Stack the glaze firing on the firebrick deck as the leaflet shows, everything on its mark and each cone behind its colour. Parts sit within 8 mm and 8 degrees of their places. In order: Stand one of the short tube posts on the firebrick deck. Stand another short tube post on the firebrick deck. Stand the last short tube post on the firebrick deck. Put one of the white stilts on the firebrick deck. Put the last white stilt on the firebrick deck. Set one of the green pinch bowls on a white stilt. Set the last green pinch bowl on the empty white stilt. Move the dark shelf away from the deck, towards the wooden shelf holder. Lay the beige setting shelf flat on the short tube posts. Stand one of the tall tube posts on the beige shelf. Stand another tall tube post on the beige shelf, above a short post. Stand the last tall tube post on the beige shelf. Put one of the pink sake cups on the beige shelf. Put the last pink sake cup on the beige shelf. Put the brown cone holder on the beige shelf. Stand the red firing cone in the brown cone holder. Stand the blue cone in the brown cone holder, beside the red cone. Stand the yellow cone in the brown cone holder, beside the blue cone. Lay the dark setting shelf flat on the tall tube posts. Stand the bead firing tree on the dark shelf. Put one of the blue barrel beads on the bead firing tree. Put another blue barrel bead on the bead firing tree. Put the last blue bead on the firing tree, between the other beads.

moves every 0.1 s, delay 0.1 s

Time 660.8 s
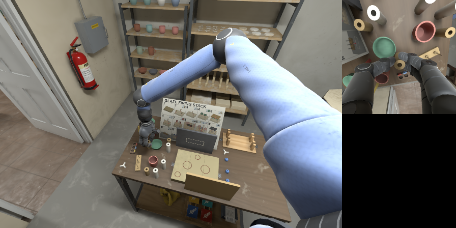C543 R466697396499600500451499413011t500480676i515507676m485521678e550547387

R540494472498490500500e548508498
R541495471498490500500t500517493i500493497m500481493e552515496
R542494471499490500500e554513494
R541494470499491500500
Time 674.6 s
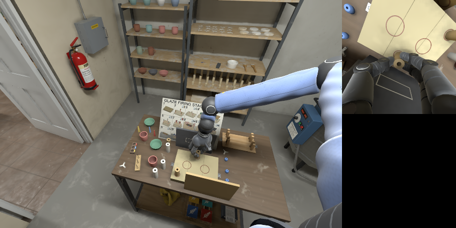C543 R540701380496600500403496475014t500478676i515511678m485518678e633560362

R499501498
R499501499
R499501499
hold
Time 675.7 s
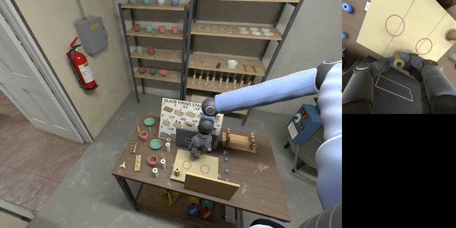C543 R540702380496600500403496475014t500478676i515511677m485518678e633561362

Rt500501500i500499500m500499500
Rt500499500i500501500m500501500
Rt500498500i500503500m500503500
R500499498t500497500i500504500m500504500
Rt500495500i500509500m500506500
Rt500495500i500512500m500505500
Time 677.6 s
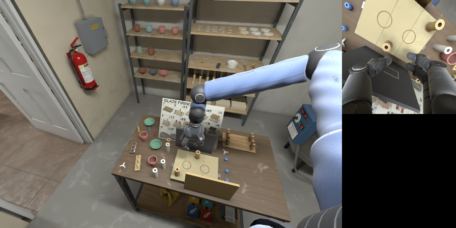C543 R526687385497600497403497475036t500470676i515528678m485528678e623553368

R454486515497500498500
R453487515497500498500
R453488516497500498500
R454490518497500498500e450496517
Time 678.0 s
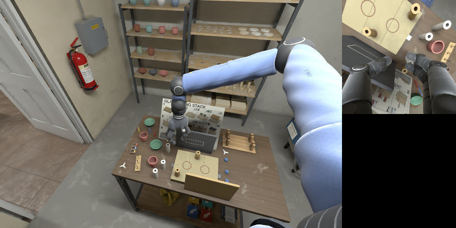C543 R506683392501600492403499475036t500470676i515528678m485528678e602552378

R457495523497499498500
R464502528497499498500
R481514530496500499500
R498527529497500499500
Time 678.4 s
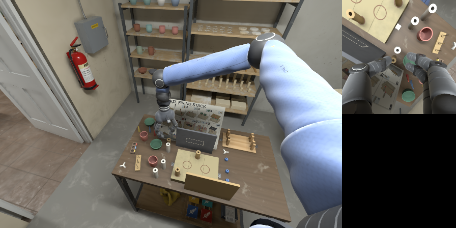C543 R490681403504599487403500474036t500470676i515528678m485529678e581550384

R512532520498500500500
R516530509499501500500e502518498
R514526501e502515499
R507519499
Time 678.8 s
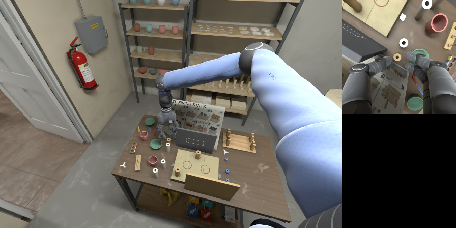C543 R494695411504598482403500475036t500470676i515528678m485529678e576558385

R502510499
hold
hold
hold
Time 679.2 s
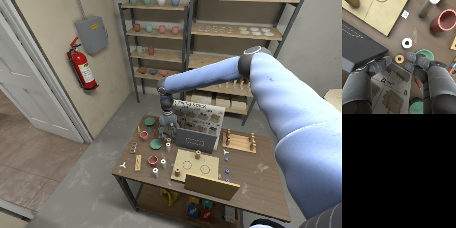C543 R496699411504598483403500475036t500470676i515528678m485529678e576561385

hold
R499507499
R497516500
R497521500
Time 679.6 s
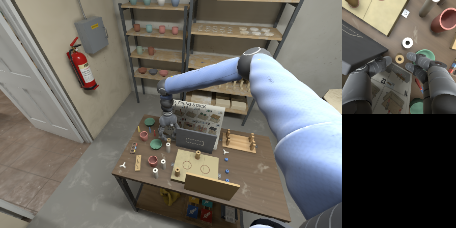C543 R496702411504598483403500475036t500470676i515528678m485529678e576562385

R498520499
R499517498
R500511498
R500505498
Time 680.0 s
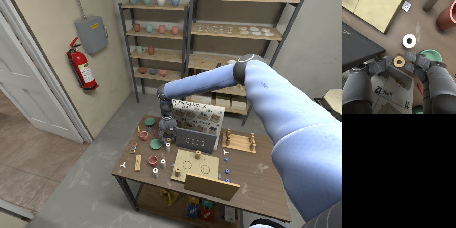C543 R495710411504598483403500475036t500470676i515528678m485529678e573568385

hold
hold
Rt500503500i500496500m500496500
Rt500504500m500495500
Ri500496500
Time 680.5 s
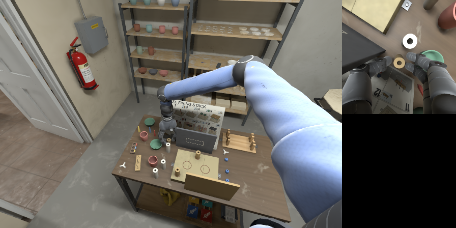C543 R495711411504598483403500475033t500471676i515527678m485527678e573569385

Rt500504500i500495500m500495500
Rt500504500m500495500
Ri500496500m500495500
Rt500504500i500495500m500495500
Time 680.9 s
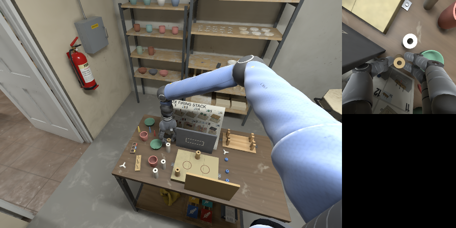C543 R495711411504598483403500475023t500476676i515522678m485521678e573569385

Rt500499500m500495500
Ri500495500m500500499
Ri500495500m500501499
Ri500495500m500501500
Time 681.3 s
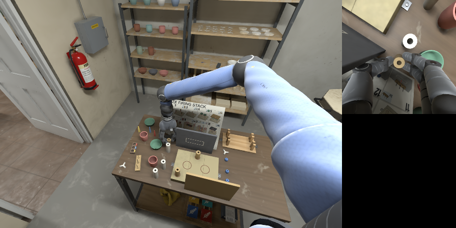C543 R495711411504598483403500475020t500475676i515517678m485519678e573569385

Ri500499500
Rt500505498i500497498m500496499
Rt500509497i500495497m500493497
hold
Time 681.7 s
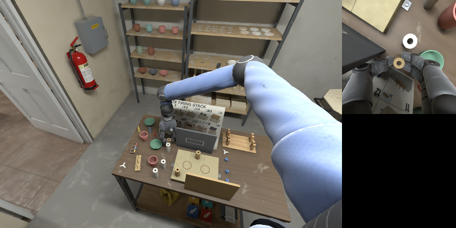C543 R495711411504598483403500475018t500476676i515514677m485519678e573569385

Rt500509497i500494498m500493497
Rt500510497i500494498m500491497
Rt500511497i500493498m500490497
Ri500492498
R500497499t500512496i500492497m500489496
R500492499i500491497m500488496
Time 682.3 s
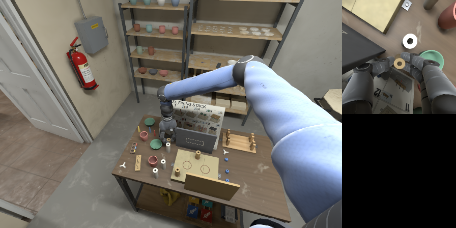C543 R495711411504598483403500475015t500478676i515513677m485519678e573569385

R498485499t500513495i500491496m500487496e499490501
R492475498500501500500t500514495
R486467495i500490496
R480463488500502499500m500487495
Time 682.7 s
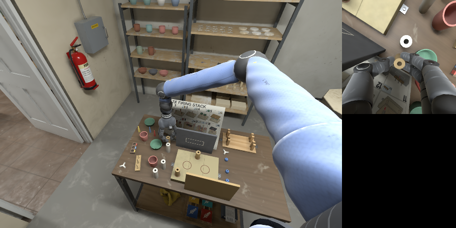C543 R493703411504599483403500476014t500478676i515512677m485518678e573565385

R478462478500503499500t500515494m500486495
R490466469501505500500t500516494i500489496m500485494
R507474462500505500500t500517493e526487495
R524485459500505500500
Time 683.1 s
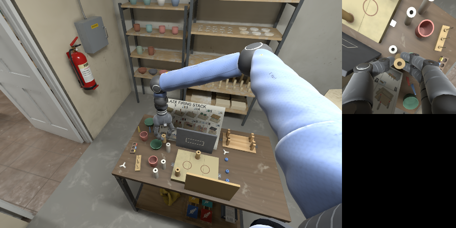C543 R489689401503599485402500481014t500479676i515512677m485518678e576558385

R534493462500505500500m500484494
R539500463499505500500
R539501464499505500500e545504486
R539502465500504500500e543501485
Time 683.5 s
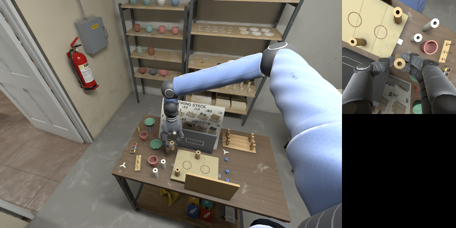C543 R502687385502599485401500488014t500479676i515512677m485518678e593557381

R539502465500504500500
R540502465500505500500
R540502465500505500500
R541502466500504500500e543502477
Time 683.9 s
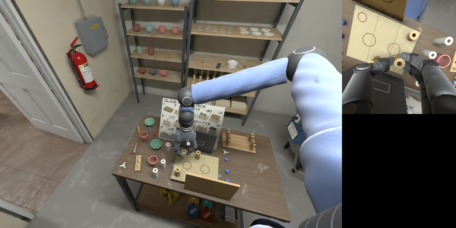C543 R520689370500599486400499496014t500479676i515512677m485518678e612558374

R540502466500504500500
R540502465499504500500
R540503465499504500500
R539504465500505499500e542502469
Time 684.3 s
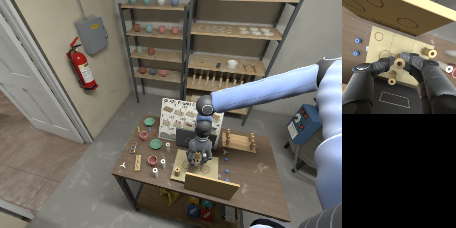C543 R537690355498599486400499502014t500479676i515512677m485518678e631559363

R539506465500505499500
R534509469500504500500
R528513475500503500500
R517516484
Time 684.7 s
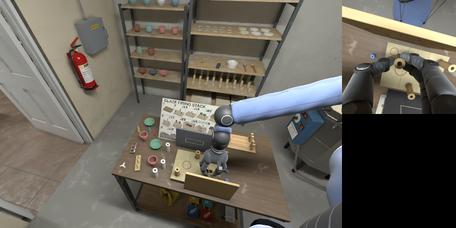C543 R552694342497599486400498508014t500479676i515512677m485518678e648561350

R508516492
R501509498
R499502499
hold
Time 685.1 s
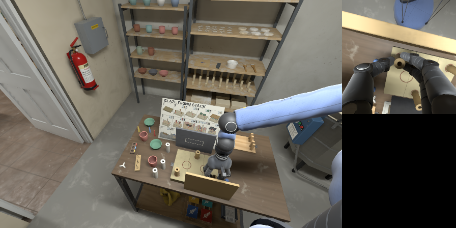C543 R556699339498599486400499509014t500479676i515512677m485518678e651564346

hold
hold
R498501500501500501500
R497503500502500501500
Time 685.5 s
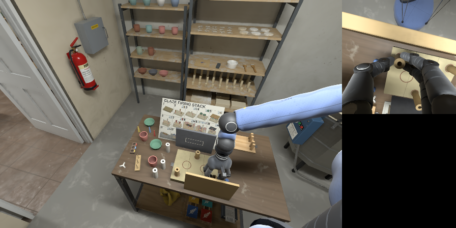C543 R556699339497599486400499509014t500479676i515512677m485518678e652564346

R497503500
R498504499501500501500
R499504499
R499502498
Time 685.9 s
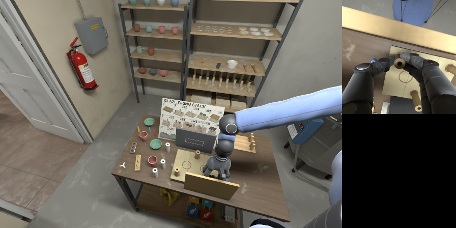C543 R555702340496599488400497509014t500479676i515512677m485518678e652566345

R499501499e500498500
R499501499
R499501499
hold
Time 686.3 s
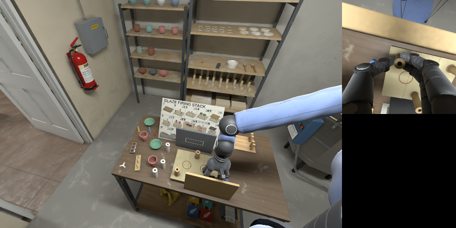C543 R555703340496599488400497509014t500479676i515512677m485518678e651565346

R500500499
R500501498
R499498499
R499498499
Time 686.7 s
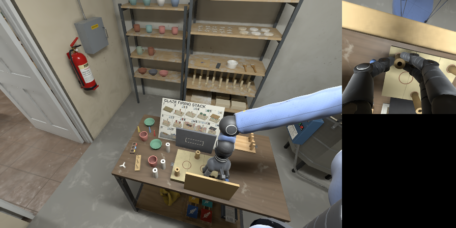C543 R555703340496599488400497509014t500479675i515512677m485518678e651566346

hold
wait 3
Rt500514495i500491497m500486495
Rt500506498i500496499m500494498
Rt500499500i500501500m500501500
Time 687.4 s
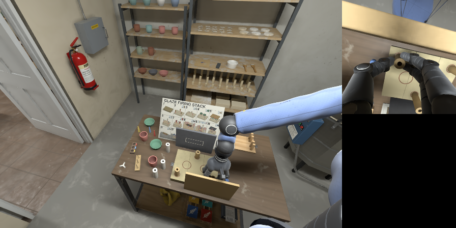C543 R555703340496599488400497509014t500479675i515512677m485518678e651566346

Rt500498500i500502500m500502500
Rt500497500i500503500m500503500
Rt500497500i500504500m500504500
Rt500495500i500511500m500506500
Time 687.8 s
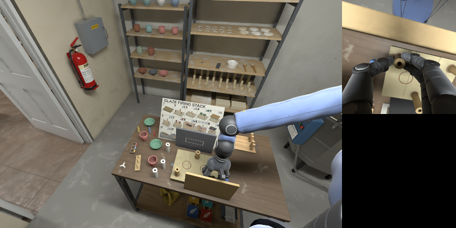C543 R555703340496599488400497509020t500476676i515515678m485521678e651566346

Ri500511500m500504500
Rt500500501i500508501
Rt500501501
hold
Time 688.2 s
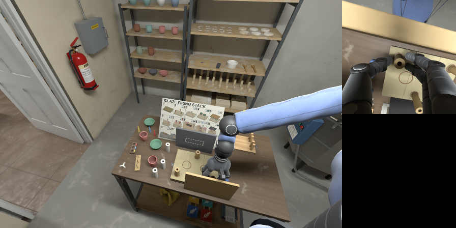C543 R555703340496599488400497509030t500472676i515525678m485525678e651566346

hold
hold
R500489499
R499478499
R494468500
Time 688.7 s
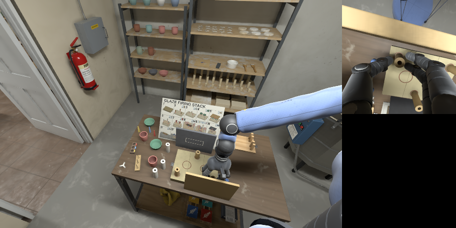C543 R555700340496599488400497509030t500473677i515526678m485525678e652565345

R487462502
R477460505e486482514
R469461507e478480522
R466465508
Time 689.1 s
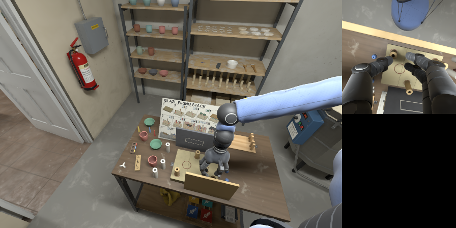C543 R548685342495599488400496509030t500473677i515526678m485525678e650558348

R470470506
R477477503
R482483501
R490491499
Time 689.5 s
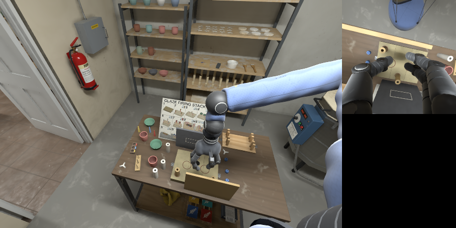C543 R537674344496599488400497509030t500473677i515526678m485525678e641552356

hold
hold
hold
hold
Rt500499500
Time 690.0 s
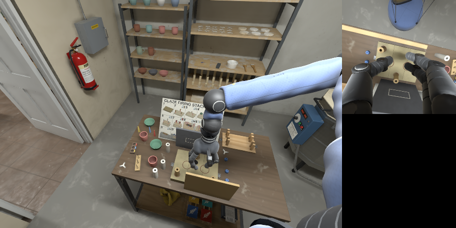C543 R536672344496599488400497509030t500473677i515526678m485525678e638551358

Rt500490503i500509503m500509503
Rt500474506i500530506m500530506
Rt500448503i500545503m500546503
Rt500446497i500554497m500555497
R499498499t500463495i500539494m500539494
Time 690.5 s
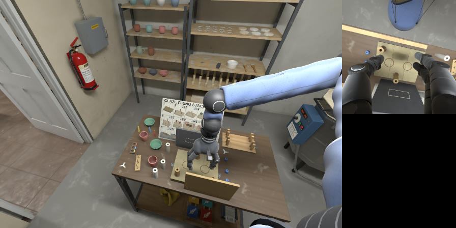C543 R536672344496599488400497509100t500437683i515559684m485559684e638551358

Rt500482495m500522495
Rt500491497i500508497
Rm500503499
R498499499t500503499i500497499m500497499
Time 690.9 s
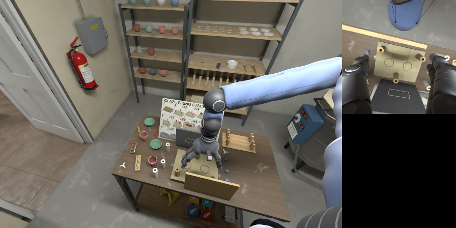C543 R536672344496599488400497509152t500408677i515590678m485590678e638551358

R492501500t500513500i500488500m500489500
R486503501501499500500i500488500m500489500
R479504503501498500500t500511500i500489500m500489500e481501516
R473505505501497500500t500508500i500489500m500489500
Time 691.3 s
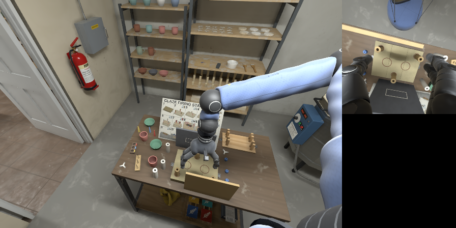C543 R532674345496599488400497508136t500419677i515578678m485579679e635552361

R468507506501496500500t500506500i500489500m500489500
R466508506501496500500t500505500i500489500m500489500
R465508506502496500500t500506500i500489500m500489500
R465508505502495501500t500507500i500489500m500489500e466506517
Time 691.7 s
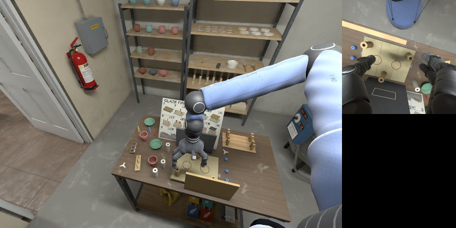C543 R519677348497599489400498502116t500427677i515565678m485566678e621553370

R465507506502495501500t500508500i500489500m500489500e468506515
R465507506501496501500t500509500i500489500m500489500e466505514
R465508506501496500500t500509499i500488498m500489499e468508513
R466508506502496500500t500509500i500488494m500489495e468509512
